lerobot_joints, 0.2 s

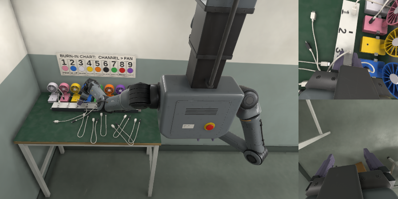R joints -25 26 -33 127 70 -96 -30, 219 -235 26, 0 0 -100, 0 -100 0, 94. L joints 35 33 -5 42 1 -70 73, 559 678 64, 3 52 -85, 100 -5 1, 29. Torso joints 499. Base. Camera -706 292 1133, 77 -9 -63, -6 -100 7
{"right_j1.pos": -24.8, "right_j2.pos": 25.6, "right_j3.pos": -32.5, "right_j4.pos": 126.8, "right_j5.pos": 70.1, "right_j6.pos": -96.4, "right_j7.pos": -29.9, "right_grip.pos": 100, "left_j1.pos": 35.2, "left_j2.pos": 32.9, "left_j3.pos": -5.3, "left_j4.pos": 41.6, "left_j5.pos": 1.0, "left_j6.pos": -69.7, "left_j7.pos": 73.3, "left_grip.pos": 31, "t1.pos": 498.6, "forward.pos": 0.0, "left.pos": 0.0, "turn_left.pos": 0.0}

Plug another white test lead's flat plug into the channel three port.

{"right_j1.pos": -24.8, "right_j2.pos": 25.5, "right_j3.pos": -32.5, "right_j4.pos": 126.8, "right_j5.pos": 70.1, "right_j6.pos": -96.4, "right_j7.pos": -29.9, "right_grip.pos": 100, "left_j1.pos": 35.3, "left_j2.pos": 32.9, "left_j3.pos": -5.3, "left_j4.pos": 41.5, "left_j5.pos": 1.0, "left_j6.pos": -69.7, "left_j7.pos": 73.3, "left_grip.pos": 27, "t1.pos": 498.5, "forward.pos": -0.1, "left.pos": -0.1, "turn_left.pos": 0.0}
